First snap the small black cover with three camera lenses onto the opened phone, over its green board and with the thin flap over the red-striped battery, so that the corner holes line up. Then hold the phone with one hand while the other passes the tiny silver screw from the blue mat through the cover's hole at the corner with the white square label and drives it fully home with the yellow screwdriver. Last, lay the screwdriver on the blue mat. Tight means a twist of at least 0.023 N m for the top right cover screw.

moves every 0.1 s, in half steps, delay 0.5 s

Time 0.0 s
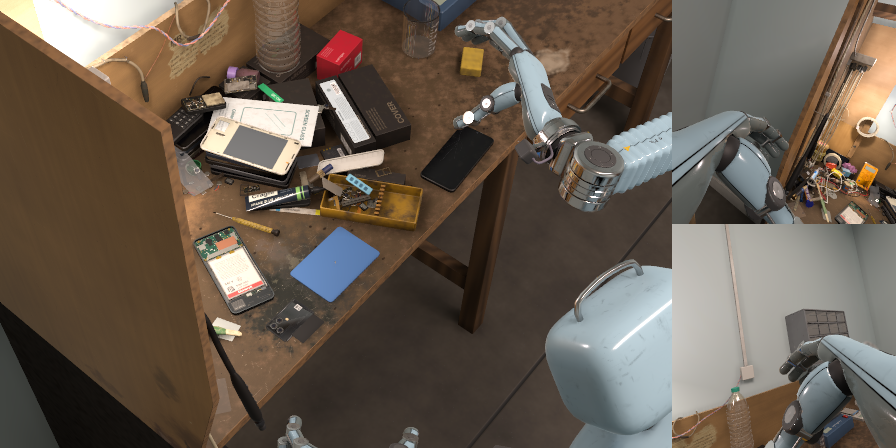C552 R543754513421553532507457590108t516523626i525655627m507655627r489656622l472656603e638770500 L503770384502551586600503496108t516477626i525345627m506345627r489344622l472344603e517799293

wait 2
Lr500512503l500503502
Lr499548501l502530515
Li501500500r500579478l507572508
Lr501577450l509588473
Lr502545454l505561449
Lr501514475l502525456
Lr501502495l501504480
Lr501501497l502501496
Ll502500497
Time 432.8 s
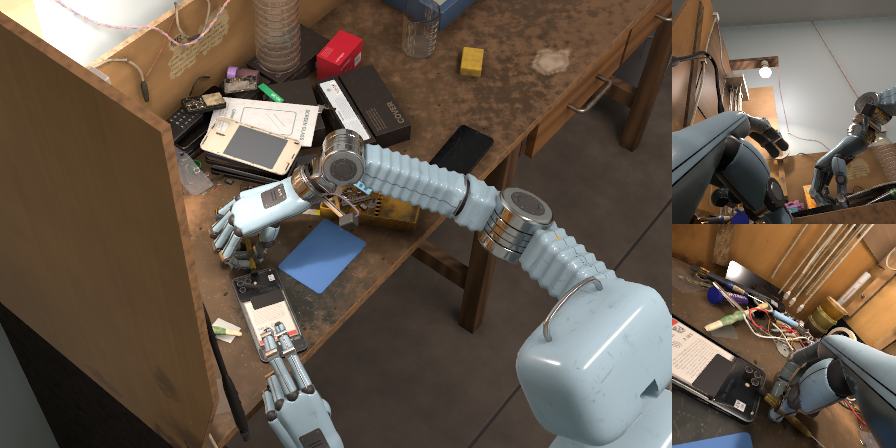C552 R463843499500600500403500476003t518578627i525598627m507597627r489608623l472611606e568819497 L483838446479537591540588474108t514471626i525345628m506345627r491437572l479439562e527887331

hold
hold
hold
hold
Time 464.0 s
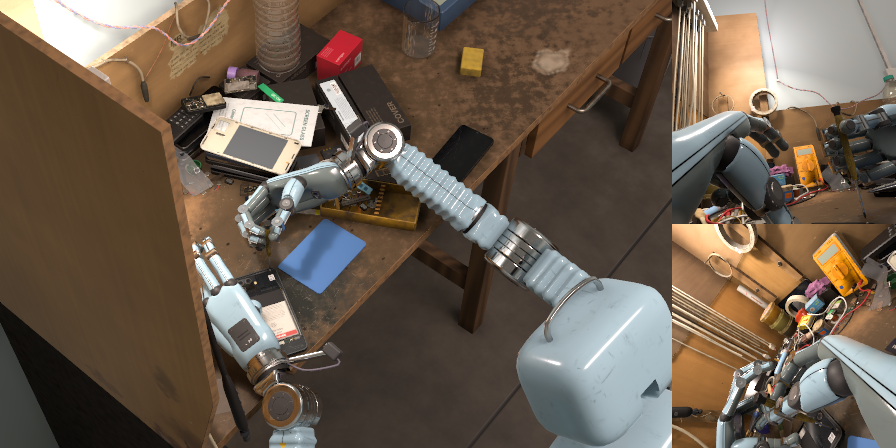C552 R471821495487500401404526512004t517576627i524594625m507600628r489608623l472611606e574838498 L457831481489560579560568457108t515470626i525345628m506345627r491437572l479439562e490859358

R500500500
R500502500
R500502500
hold
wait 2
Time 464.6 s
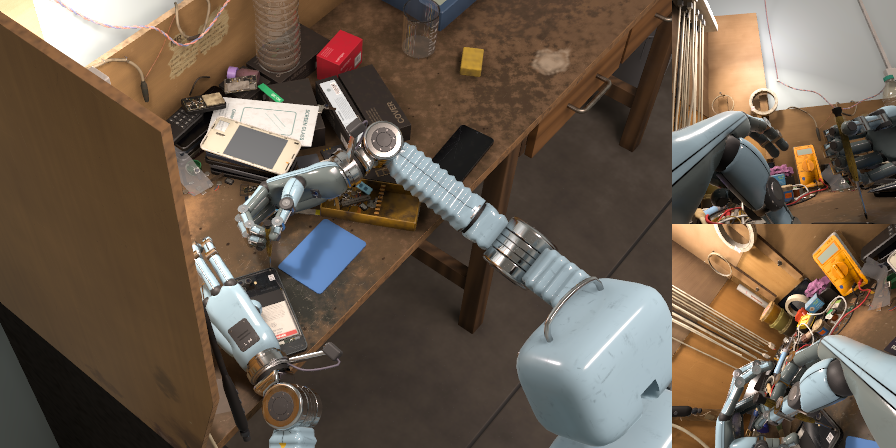C552 R471821495488500401404526512004t517576627i524594625m507600628r489608623l472611606e573838497 L457831481489560579560568457108t515470626i525345628m506345627r491437572l479439562e490859358

hold
hold
R500498497
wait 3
R500502500
R499502501
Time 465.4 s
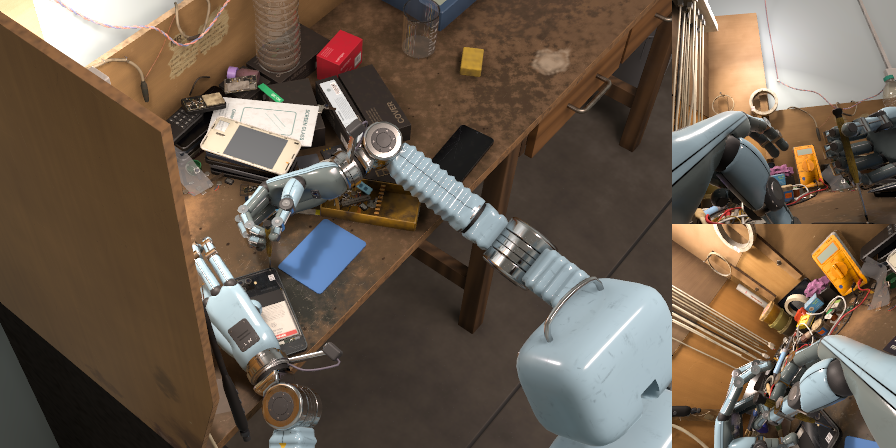C552 R471822495488500401404526512004t517576627i524594625m507600628r489608623l472611606e573838497 L457831481489560580560568457108t515470626i525345628m506345627r491437572l479439562e490859358

R500502503
R500502500
R501504499
hold
R500504500
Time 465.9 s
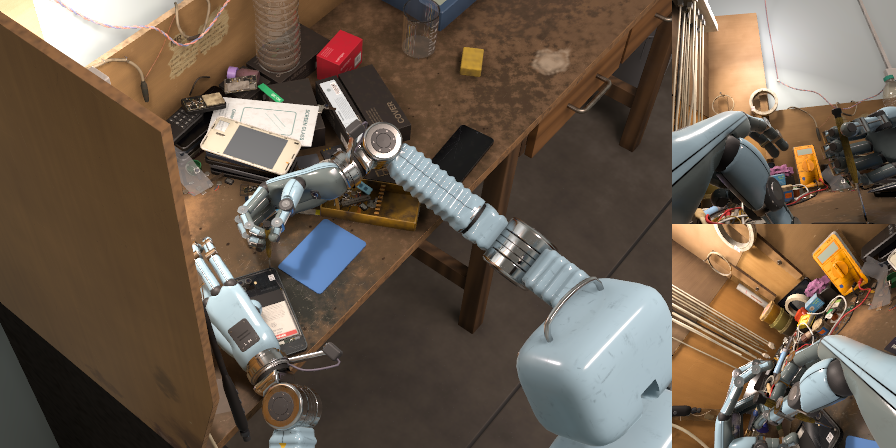C552 R471822495488500401404526512004t517576627i524594625m507600628r489608623l472611606e573838497 L457831481489560580560568457108t515470626i525345628m506345627r491437572l479439562e490859358

hold
hold
R501504501501506499500
R503504500501514499500
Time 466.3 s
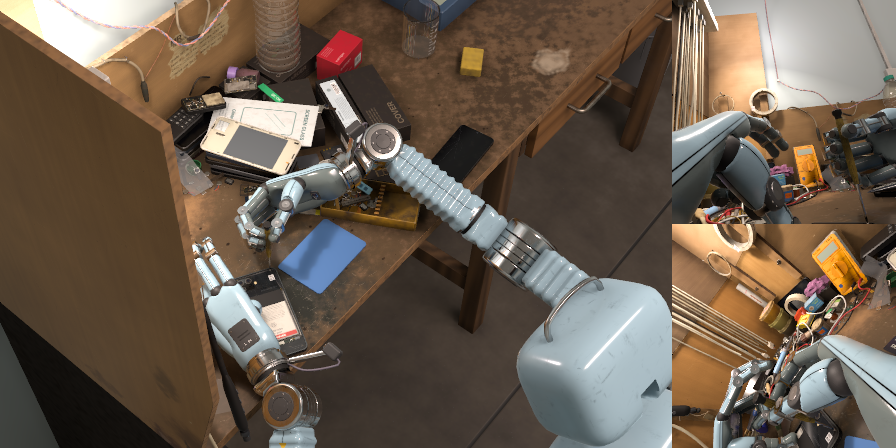C552 R471822495488500401404526511005t517576627i524594625m507600628r489608623l472611606e573838497 L457831481489560580560568457108t515470626i525345628m506345627r491437572l479439562e490859358

R504504501500518500500
R504504501500520500500
R504504499500522500500
R504504499500522500500
R504504499500518500500
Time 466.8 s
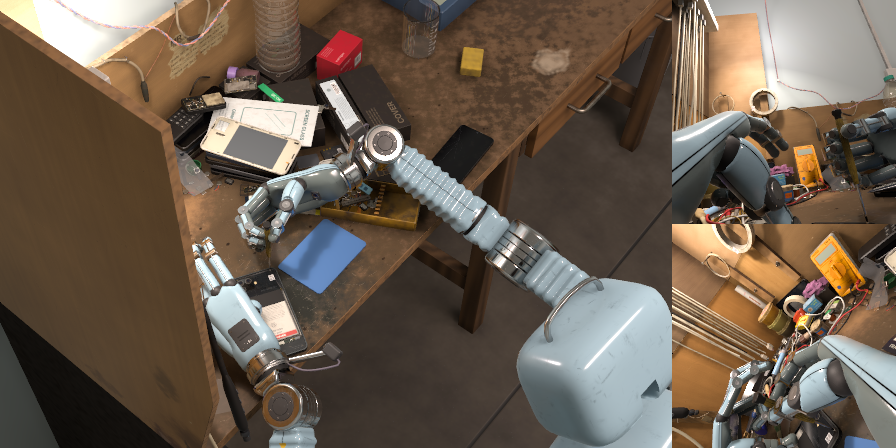C552 R471822495485501401405526515005t518576627i524594625m507600628r489608623l472611606e574839498 L457832480489560580560568458108t515470626i525345628m506345627r491437572l479439562e490860358

R503504500499512499500
hold
R500504500
R500504497500500500500
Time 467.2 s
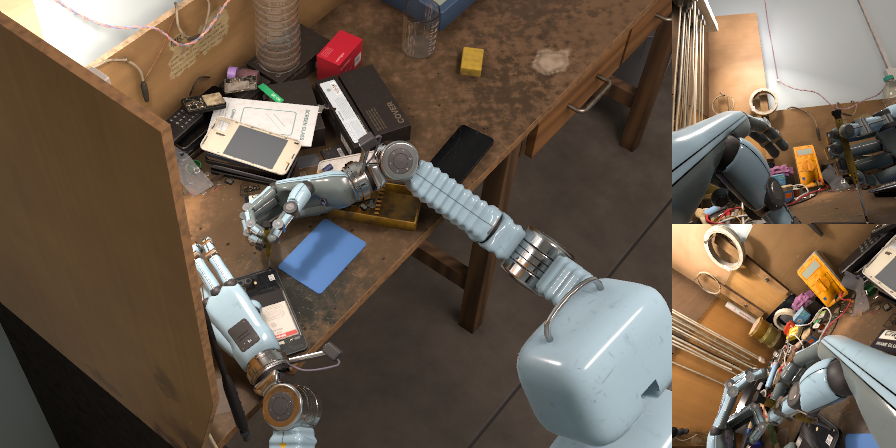C552 R471822495470501405408525530005t518576627i524594625m507600628r489608623l472611606e582846499 L457832480489560580560568457108t515470626i525345628m506345627r491437572l479439562e490859358

hold
R500504500
hold
R500504500501506499500
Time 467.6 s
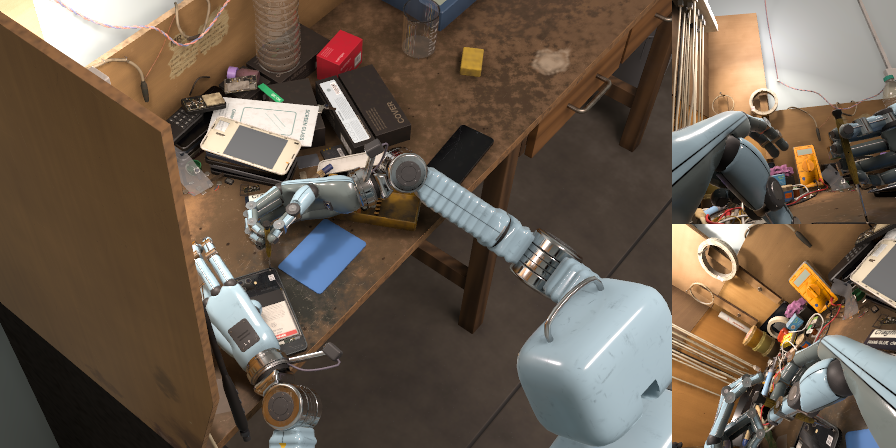C552 R471822495463500407410526536005t518576627i524594625m507600628r489608623l472611606e586849500 L457832481489560580560568457108t515470626i525345628m506345627r491437572l479439562e490859358

R501504499501512499500
R504504499500520500500
R504504499500526500500
R504504499500526500500
R504506496499526499500
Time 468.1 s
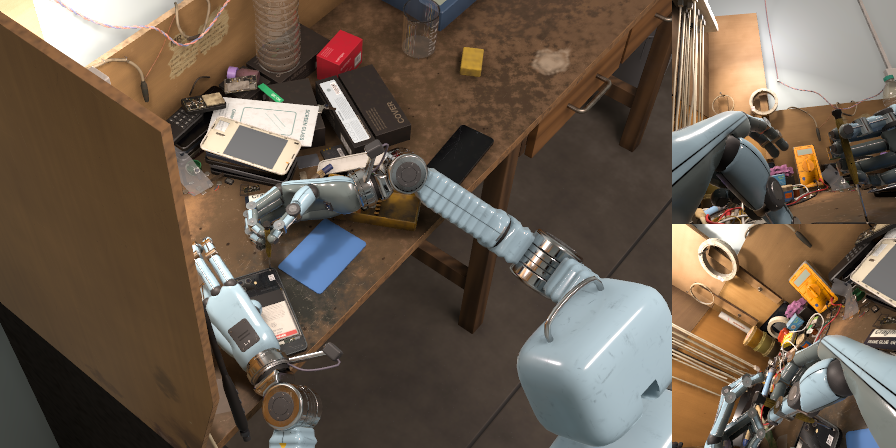C552 R471822495462500407410525536005t518576627i524594625m507600628r489608623l472611606e586849500 L457832480489560580560568458108t515470626i525345628m506345627r491437572l479439562e490860358

R504504496499528499500
R504504496500528500500
R504504496500526500500e499520490
R504504496500526500500
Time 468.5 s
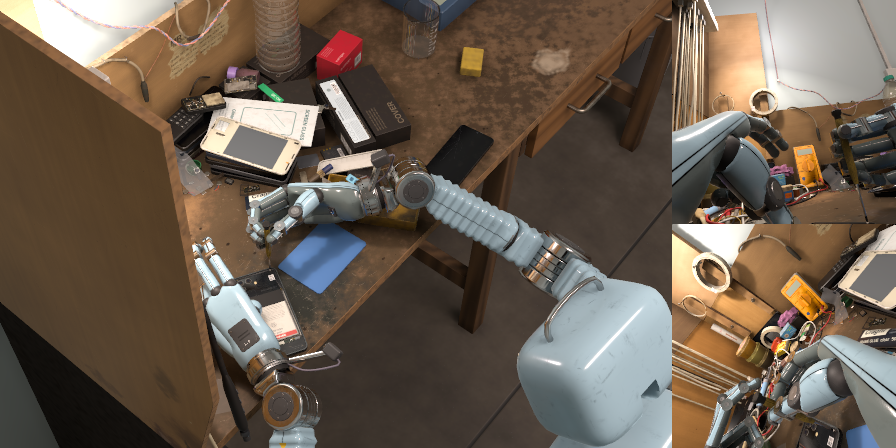C552 R471822495450501414416525549005t518576627i524594625m507600628r489608623l472611606e591851502 L457832481489560580560568457108t515470626i525345628m506345627r491437572l479439562e490860358

R501504496500522500500
R500504497500516500500
R500504500499508499500
R500504500
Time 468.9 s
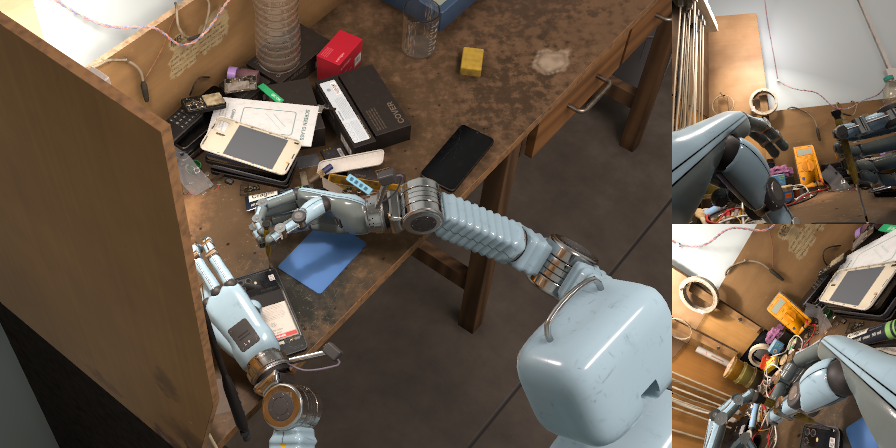C552 R472822495433500426428525565004t518576627i524594625m507600628r489608623l472611606e593854501 L457832481489560580560568457108t515470626i525345628m506345627r491437572l479439562e490860358

hold
hold
R501504499500508500500
R501504499500518500500
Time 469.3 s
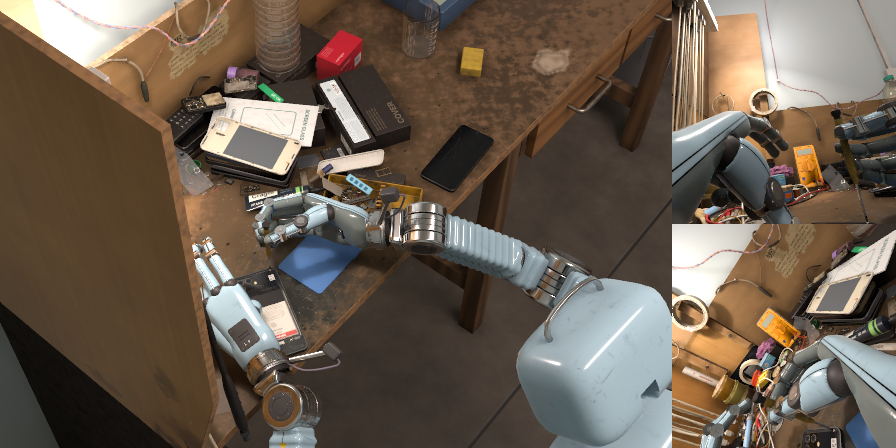C552 R472822495422500437439525576004t518576627i524594625m507600628r489608623l472611606e591858498 L457832481489560580560568457108t515470626i525345628m506345627r491437572l479439562e490860358

R501504496500524500500e478516480
R503504494499530499500
R502504493499532499500
R502504493500532500500
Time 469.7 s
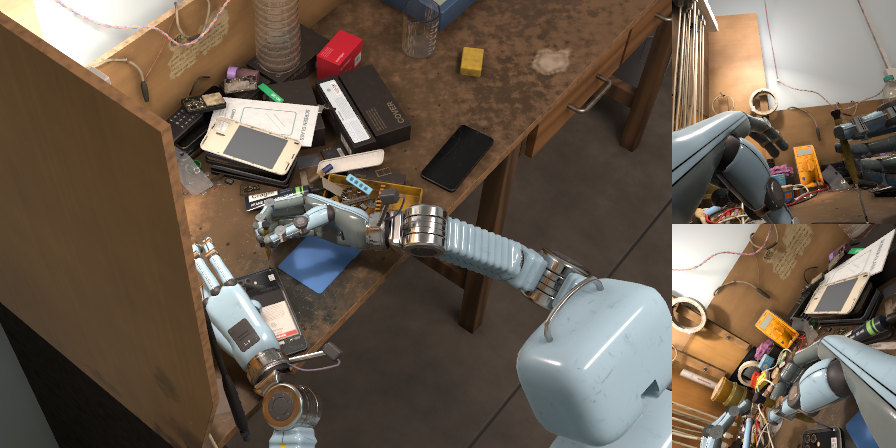C552 R472822495421500439441525577004t518576627i524594625m507600628r489608623l472611606e591858498 L457831481489560580560568457108t515470626i525345628m506345627r491437572l479439562e490860358

R502504493500532500500
R500504494500534500500e458502468
R500504494499534499500
R500504494499532499500
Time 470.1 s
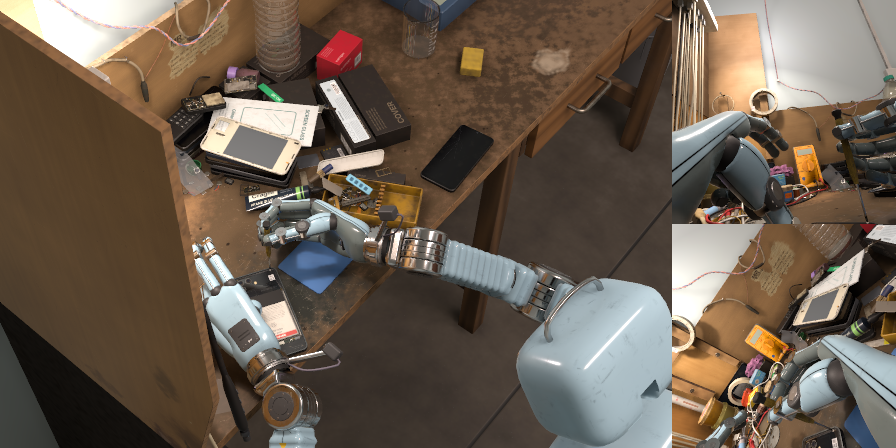C552 R472822495411500455457525586004t518576627i524594625m507600628r489608623l472611606e586862494 L457832481489560580560568457108t515470626i525345628m506345627r491437572l479439562e489860358

R499504493500532500500
R500504492500532500500
R500504494499526499500
R499504496499516499500
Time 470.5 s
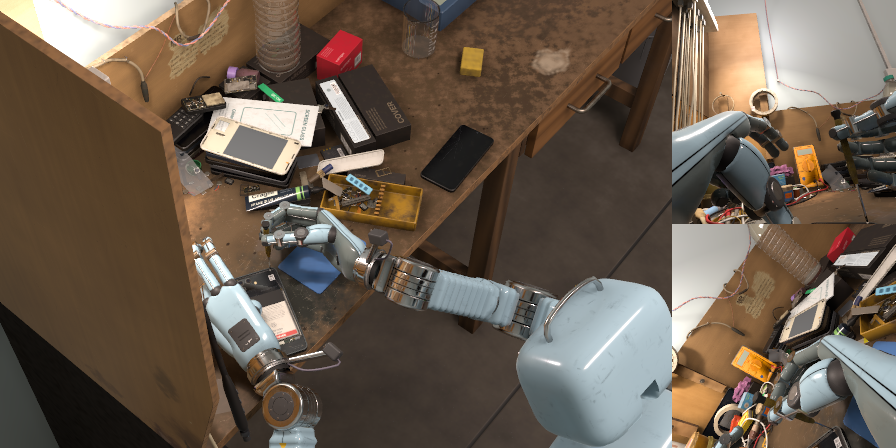C552 R472822495402500478479525595004t518576627i524594625m507600628r489608623l472611606e578864487 L457831481489560580560568458108t515470626i525345628m506345627r491437572l479439562e489860358

R500504497500508500500
hold
hold
R499500501
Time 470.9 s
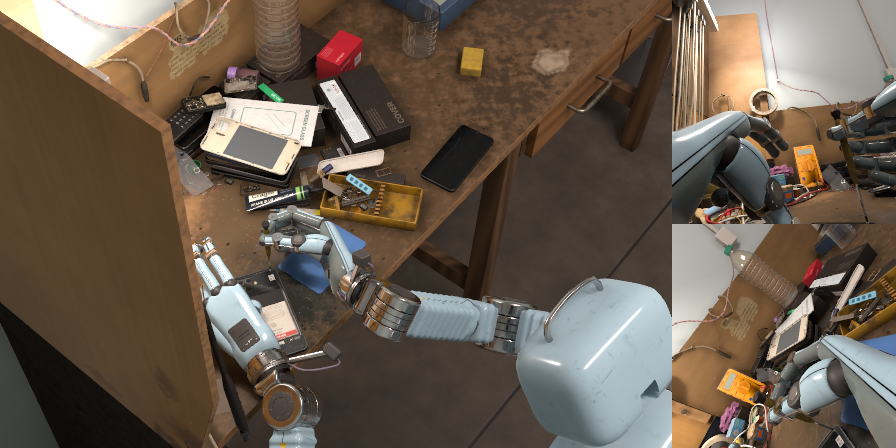C552 R472822494400500501501525597004t518576627i524594625m507600628r489608623l472611606e569863479 L457832480489560580560568458108t515470626i525345628m506345627r491437572l479439562e489860358

R499496501
R499494501500496500500e505494511
R500494503500488500500
R501496504500476500500
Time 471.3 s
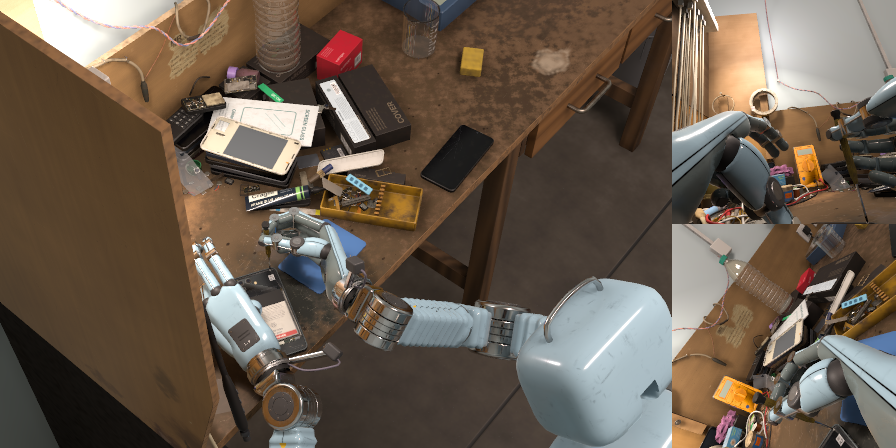C552 R472822494400500507506525597005t518576627i524594625m507600628r489608623l472611606e566862477 L457832480489560580560568458108t515470626i525345628m506345627r491437572l479439562e490860358

R501498507500468500500
R500498508500464500500
R500498508500462500500
R501500507500464500500e549498542
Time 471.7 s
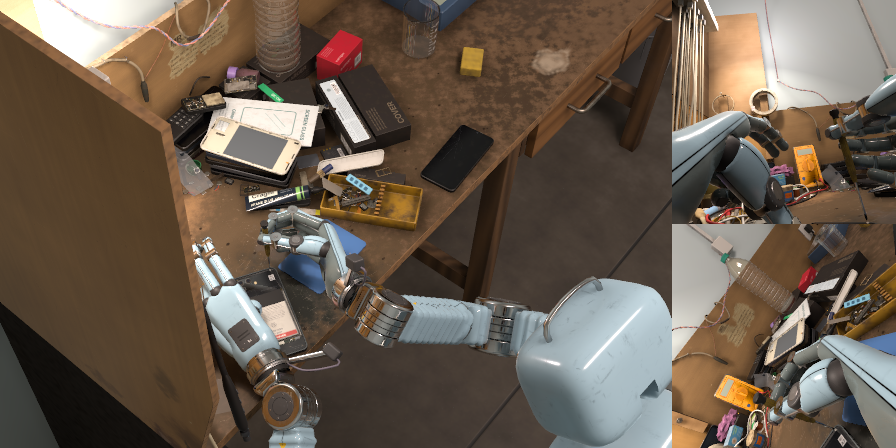C552 R472821494400500504504525597004t517576627i524594625m507600628r489608623l472611606e566861477 L457832481489560580560568457108t515470626i525345628m506345627r491437572l479439562e489860358

R500500506501464499500
R498500507501462499500
R498498507500462500500
R498500507500464500500
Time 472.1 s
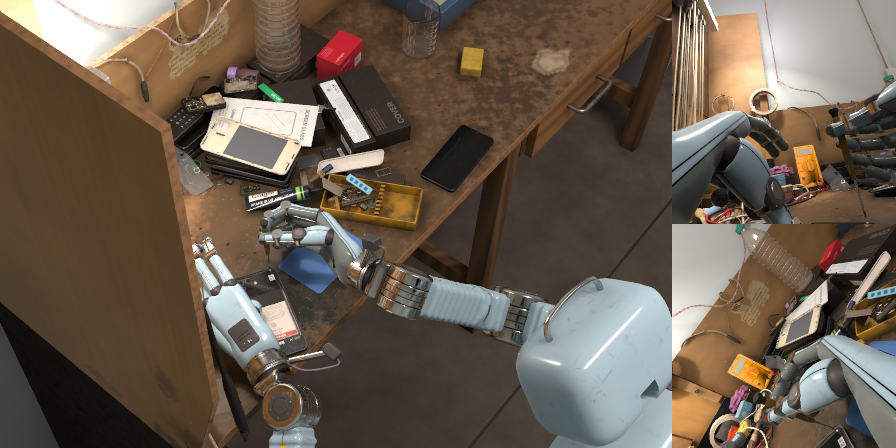C552 R472821495402500480481526595004t517576627i524594625m507600628r489608623l472611606e573863483 L457832481489560580560568457108t515470626i525345628m506345627r491437572l479439562e490860358

R497500506500464500500
R497500506500464500500e535464536
R496498507500464500500
R497498508500464500500
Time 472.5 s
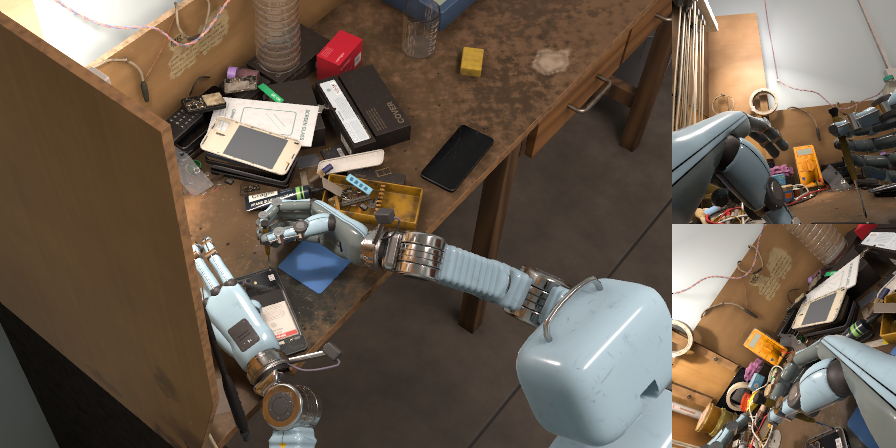C552 R472821495412501453455526586004t517576627i524594625m507600628r489608623l472611606e583862492 L457832481489560580560568457108t515470626i525345628m506345627r491437572l479439562e489860358

R496500507500464500500
R496500507500464500500
R496500507501464499500
R494498506501464501500
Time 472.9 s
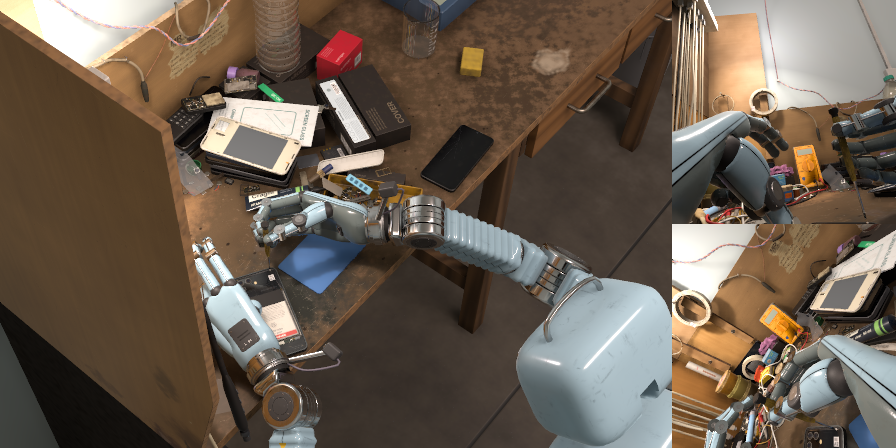C552 R472821495428501431433526570004t517576627i524594625m507600628r489608623l472611606e591857499 L457831481489560580560568457108t515470626i525345628m506345627r491437572l479439562e490860358

R493498504501464501500
R491500503500464500500
R492498500500466500500
R494500500501474499500
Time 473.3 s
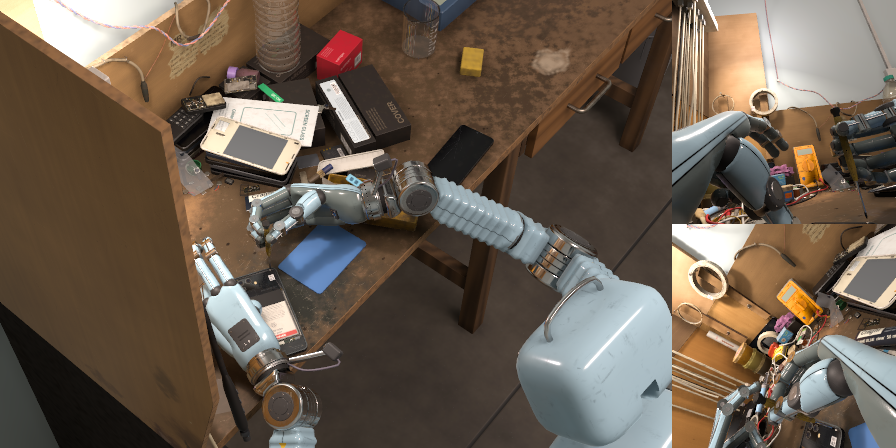C552 R472821495449500414417526549004t517576627i524594625m507600628r489608623l472611606e592849503 L457832481489560579560568457108t515470626i525345628m506345627r491437572l479439562e490860358

R497502500503480500500
hold
R499502499500498500500
hold
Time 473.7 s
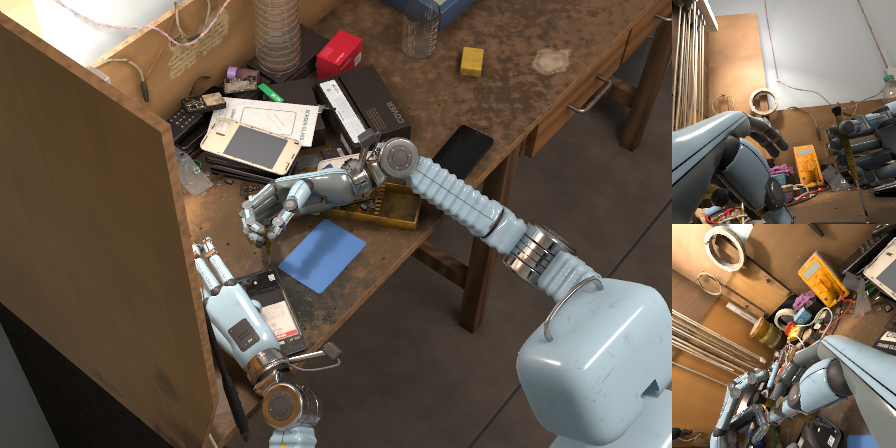C552 R471821496475500403406526524004t517576627i524594625m507600628r489608623l472611606e582844501 L457832481489560579560568457108t515470626i525345628m506345627r491437572l479439562e490859358

hold
hold
R501500499
R503500497
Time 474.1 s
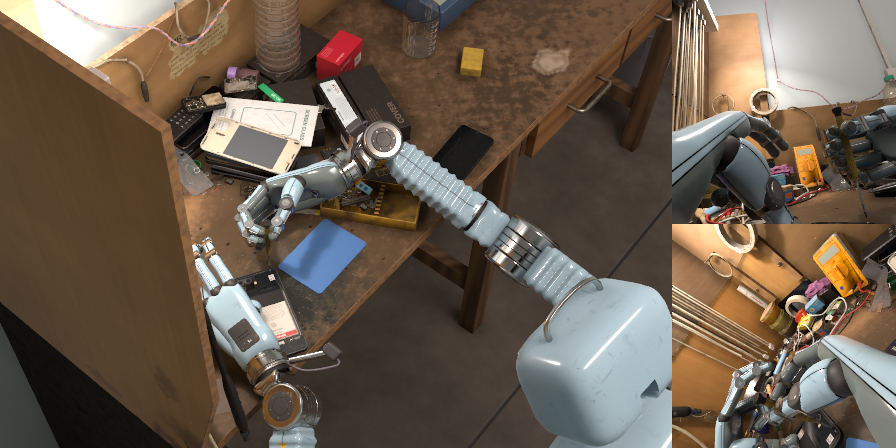C552 R471821495488501401404525512004t517576627i524594625m507600628r489608623l472611606e574837498 L457832480489560580560568458108t515470626i525345628m506345627r491437572l479439562e490860358

hold
hold
R500500500
hold
hold
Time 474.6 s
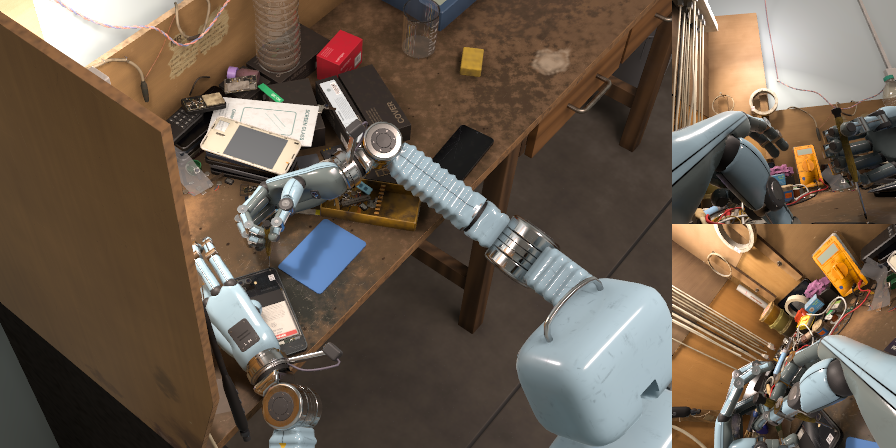C552 R471822495488500401404526512004t517576627i524594625m507600628r489608623l472611606e574837498 L457832481489560580560568457108t515470626i525345628m506345627r491437572l479439562e490859358

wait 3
R501494499
R503490500
hold
R501500501
hold
R500504500
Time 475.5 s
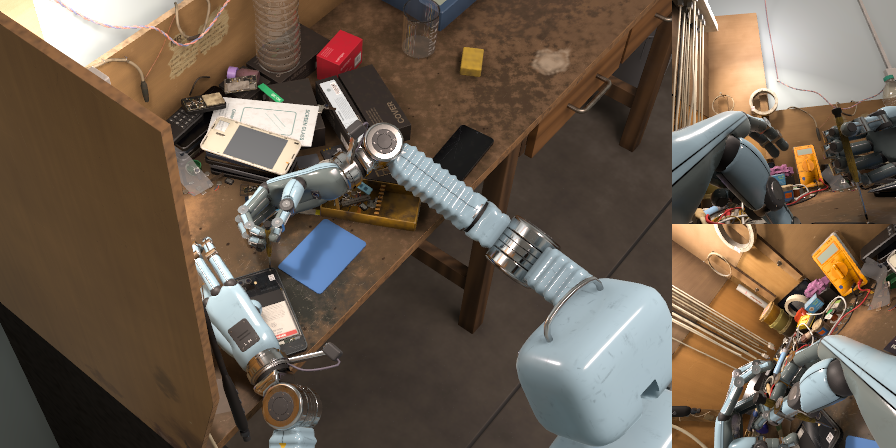C552 R471822495487500401404526512004t517576627i524594625m507600628r489608623l472611606e574838498 L457832481489560579560568457108t515470626i525345628m506345627r491437572l479439562e490859358

hold
hold
hold
R499500499
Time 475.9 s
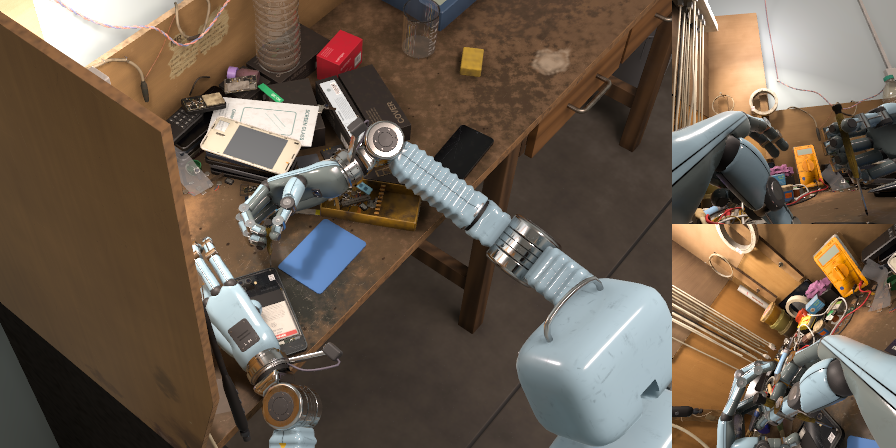C552 R472821495487501401404526512004t517576627i524594625m507600628r489608623l472611606e575837499 L457832481489560580560568457108t515470626i525345628m506345627r491437572l479439562e490859358

R499502499
R499502499
hold
hold
R501500499
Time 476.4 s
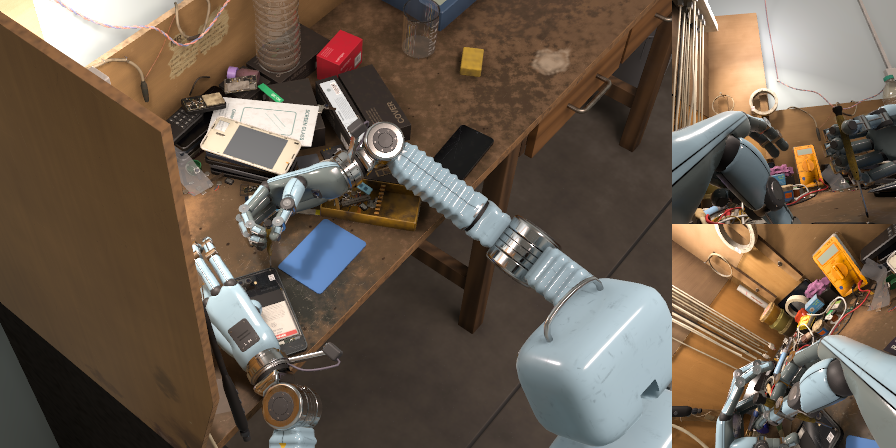C552 R472821495487500401404526512004t517576627i524594625m507600628r489608623l472611606e575838498 L457832481489560579560568457108t515470626i525345628m506345627r491437572l479439562e490859358

R501502499
R500504500
R500504500
R500504500
R500504500
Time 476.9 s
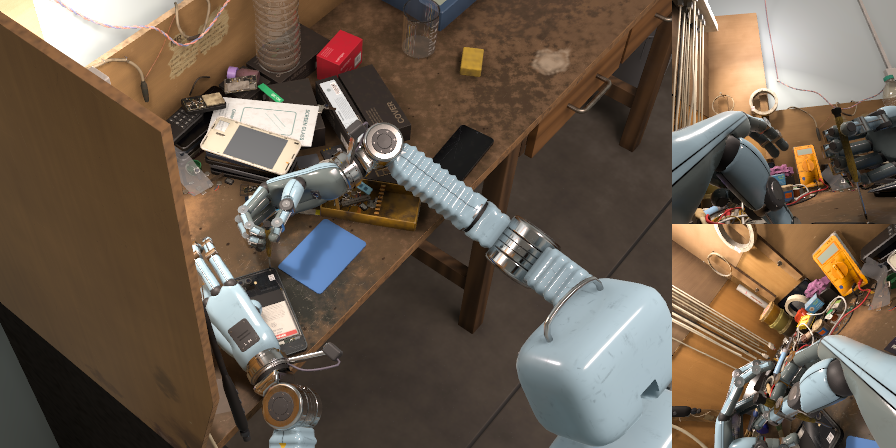C552 R471822495487500401404526512004t517576627i524594625m507600628r489608623l472611606e574838498 L457832481489560580560568457108t515470626i525345628m506345627r491437572l479439562e490859358

hold
hold
R501504501500508500500
R503504500500516500500
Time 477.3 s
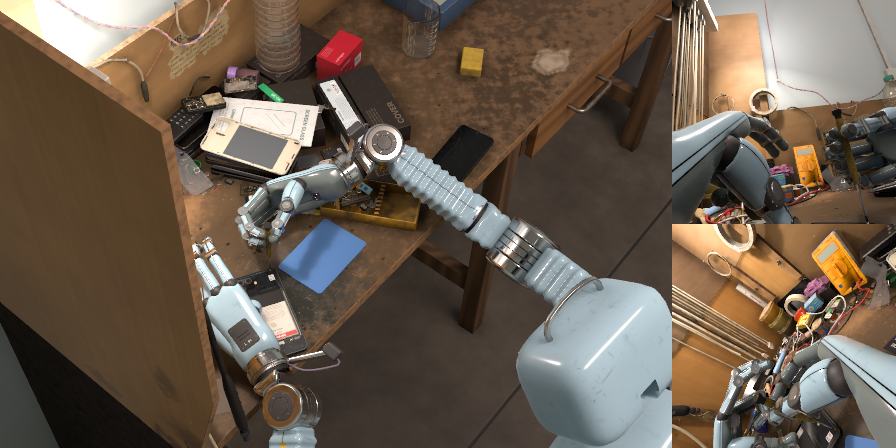C552 R471822495487500401404526512004t517576627i524594625m507600628r489608623l472611606e574838498 L457832481489560580560568457108t515470626i525345628m506345627r491437572l479439562e490859358

R506504500501526499500
R507504502501534499500e562536521
R508504500500536500500
R509504497499536499500
R507504496499536499500
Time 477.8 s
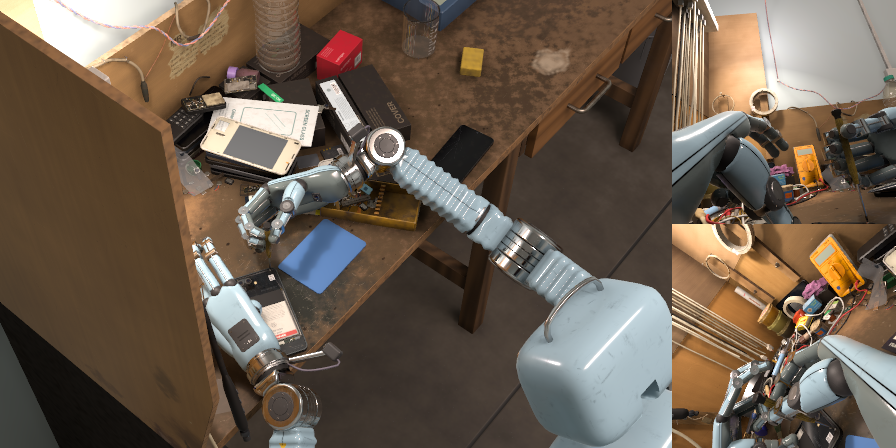C552 R471822495483500401405525516004t518576627i524594625m507600628r489608623l472611606e576840498 L457832480489560580560568458108t515470626i525345628m506345627r491437572l479439562e490860358

R507506496500536500500
R506506494500534500500
R506506492500534500500
R504504493500536500500
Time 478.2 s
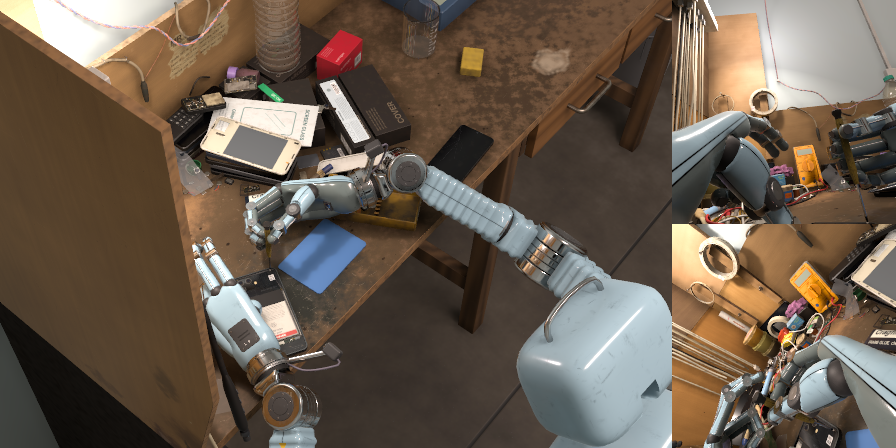C552 R471822495460501409412526539004t518576627i524594625m507600628r489608623l472611606e587847502 L457832481489560580560568457108t515470626i525345628m506345627r491437572l479439562e490860358

R504504496500536500500
R504504496500536500500
R504504496499536499500e468530473
R503504494497538500500
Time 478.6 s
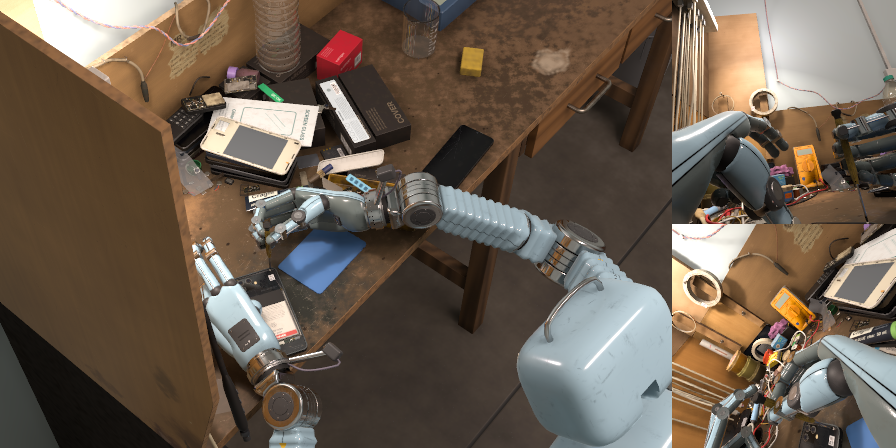C552 R472822495437501423425525561004t518576627i524594625m507600628r489608623l472611606e596848505 L457832481489560580560568457108t515470626i525345628m506345627r491437572l479439562e490860358

R503504494500538500500
R502504493500536500500
R502504493500536500500e454508467
R502504493500536500500
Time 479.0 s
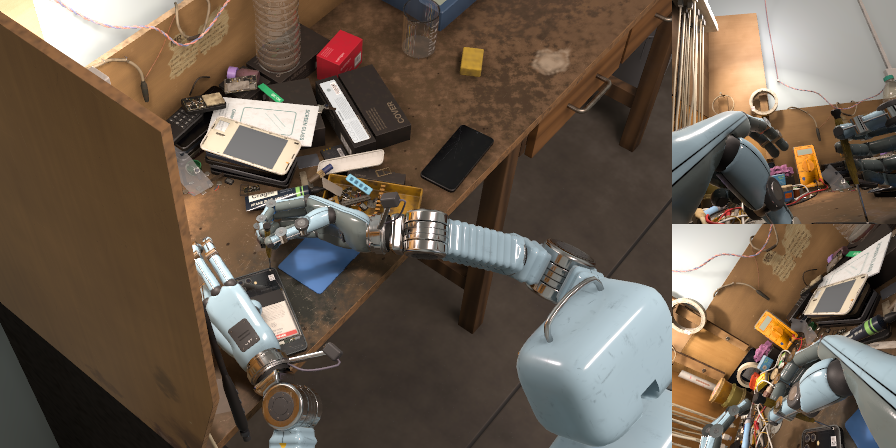C552 R472822494418501442444525579005t518576627i524594625m507600628r489608623l472611606e593855500 L457832480489560580560568458108t515470626i525345628m506345627r491437572l479439562e490860358

R500504494500538500500
R499504493499538499500
R500504492497536500500
R500504494500530500500
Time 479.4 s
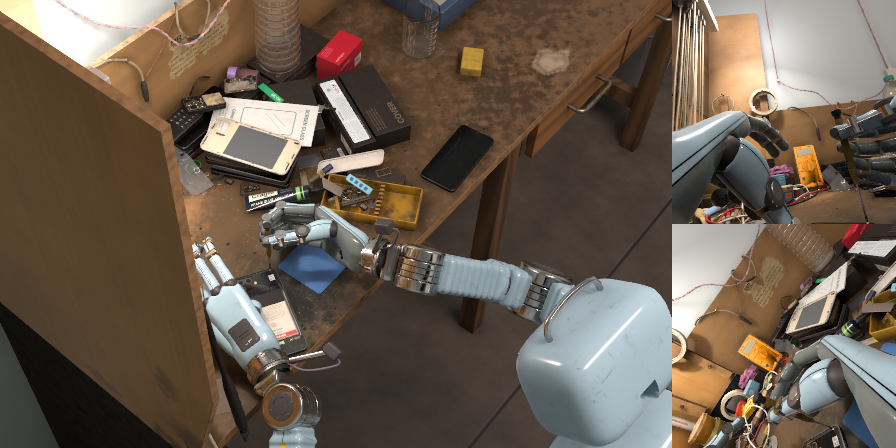C552 R472822494406500467468525591005t518576627i524594625m507600628r489608623l472611606e584860493 L457832481489560580560568458108t515470626i525345628m506345627r491437572l479439562e489860358

R499504496500522500500
hold
hold
hold
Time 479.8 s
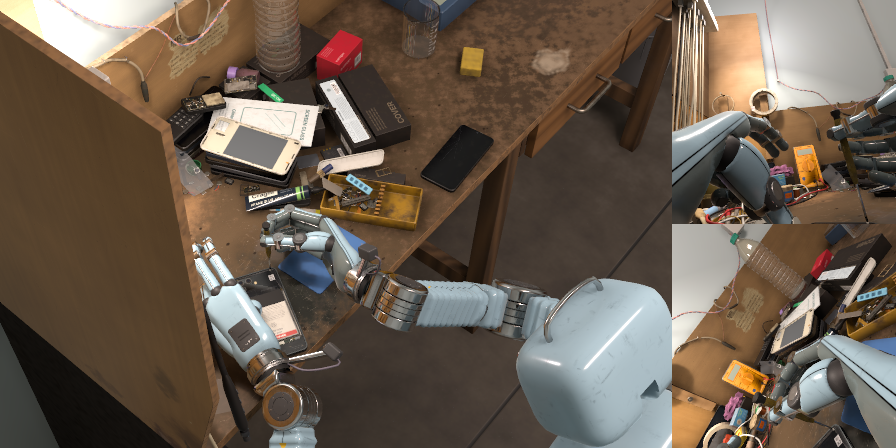C552 R472822494400500494494525597005t518576627i524594625m507600628r489608623l472611606e573860485 L457832481489560580560568458108t515470626i525345628m506345627r491437572l479439562e490860358

R500500500
R501496501
R501494501500496500500
R500492503500488500500
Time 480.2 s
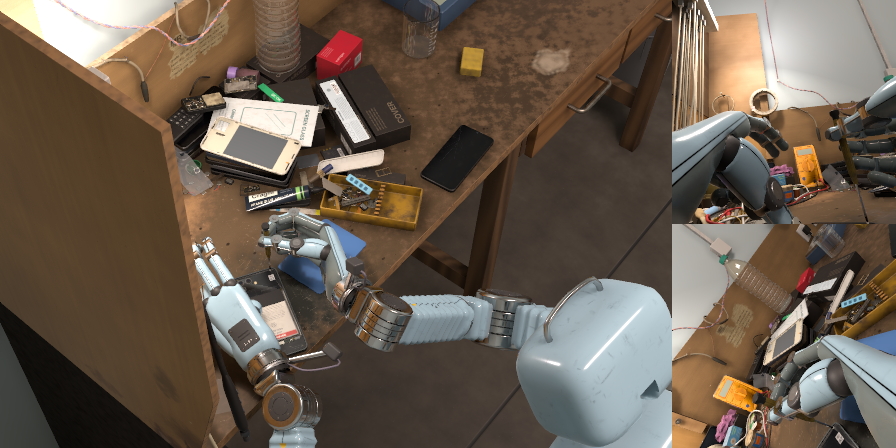C552 R472822494400500507506525597005t518576627i524594625m507600628r489608623l472611606e566859480 L457832481489560580560568458108t515470626i525345628m506345627r491437572l479439562e490860358

R500496506500476500500
R501498507500468500500
R500500508500464500500
R500498508500464500500
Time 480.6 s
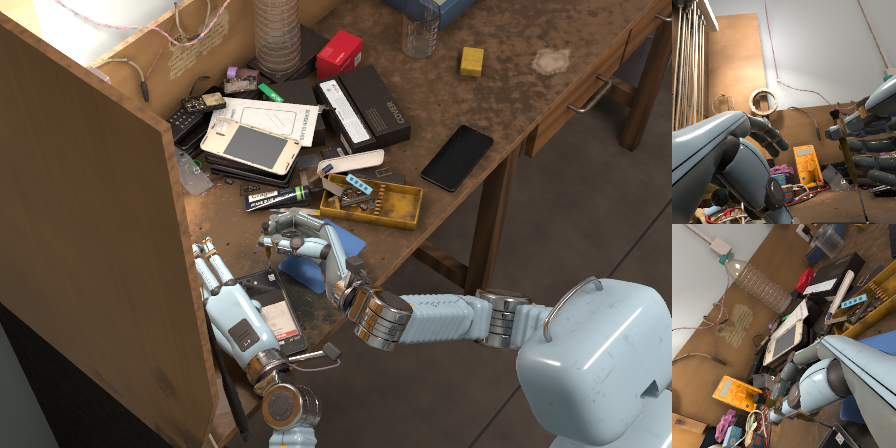C552 R472822494400500506506525597004t517576627i524594625m507600628r489608623l472611606e566859480 L457832481489560580560568457108t515470626i525345628m506345627r491437572l479439562e489860358

R501498507500464500500
R500500506501462499500e552492539
R498500507501462501500
R498500507500464500500
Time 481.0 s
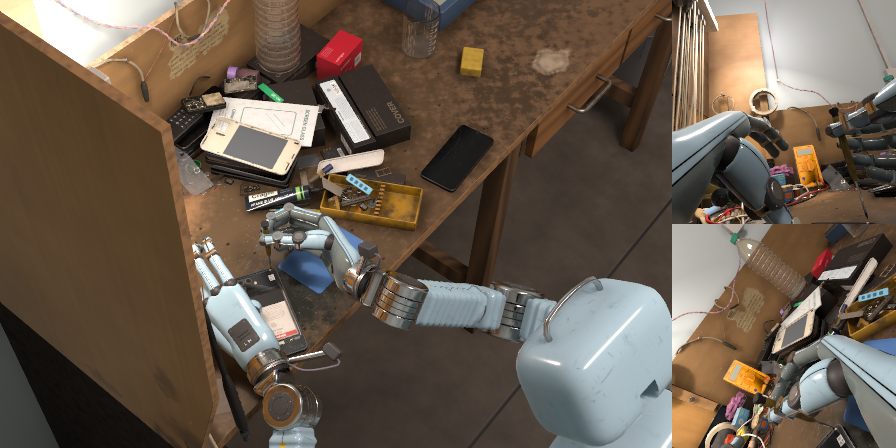C552 R472821494401500487487526596004t517576627i524594625m507600628r489608623l472611606e572861484 L457832481489560580560568457108t515470626i525345628m506345627r491437572l479439562e489860358

R498500507500464500500
R498500507500464500500
R497500508500464500500e536462537
R496498507500462500500
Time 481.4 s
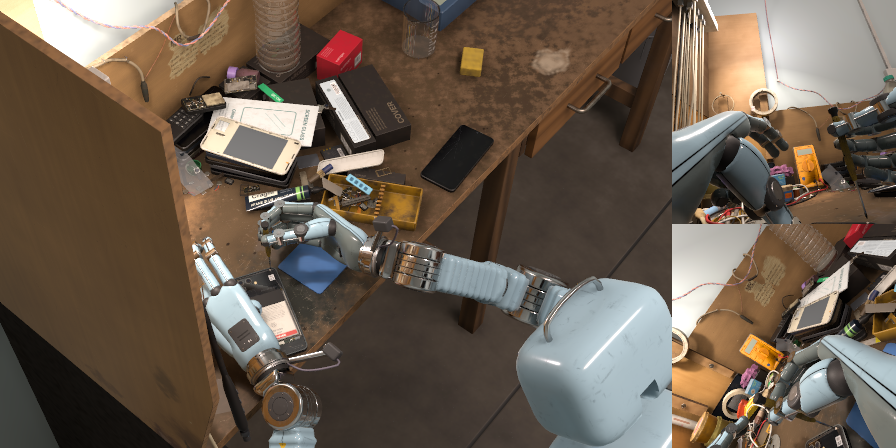C552 R472821494408501460461525589004t517576627i524594625m507600628r489608623l472611606e582861492 L457831481489560580560568457108t515470626i525345628m506345627r491437572l479439562e490860358

R496500507501462499500
R496498507501464499500
R496500507500466500500
R496498507500466500500
